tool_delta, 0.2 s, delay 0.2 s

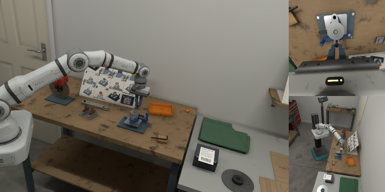R 36 725 1238, 0 100 0, -95 -1 33, 12. Base. Camera 852, 5 47 88, 99 -10 0

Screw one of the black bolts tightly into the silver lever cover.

R499500508500500500488
